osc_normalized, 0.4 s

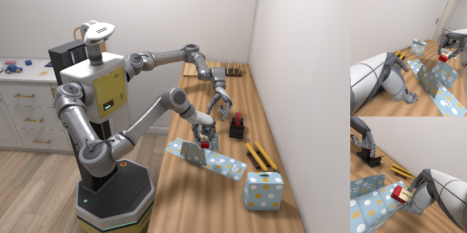R 676 -60 978, 6 4 -100, 89 45 7, 19, tips 14 25 134, 17 72 135, 7 48 68, -11 47 60. L 632 171 946, -16 -69 -71, -97 22 0, 48, tips 12 -7 134, 16 -95 135, 7 -47 80, -11 -44 72. Base. Camera 994 -846 1643, -42 72 -55, 87 50 -1

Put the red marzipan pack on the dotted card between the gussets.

[-0.126, 0.185, 0.000, 0.003, -0.002, -0.438, 0.93, 0.000, 0.000, 0.000, 0.000, 0.000, 0.000, 0.000, 0.000, 0.000, 0.000, 0.000, 0.000, 0.001, 0.002, -0.001, 0.000, 0.000, 0.000, 0.08, 0.000, 0.000, 0.000, 0.000, 0.000, 0.000, 0.000, 0.000, 0.000, 0.000, 0.000, 0.000, 0.000, 0.000, 0.000]
